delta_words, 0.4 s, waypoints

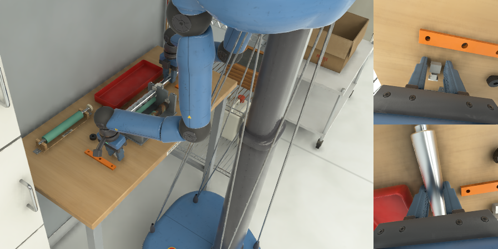R 24 1155 1548, 0 100 0, 83 0 -55, 31. L -161 1155 1053, 11 98 18, -84 0 55, 34. Base. Camera 1992, 6 68 73, 100 -9 0

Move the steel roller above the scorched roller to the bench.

R right 0 tipaway 0 open 15 L right 0 tipaway 0 B500500500
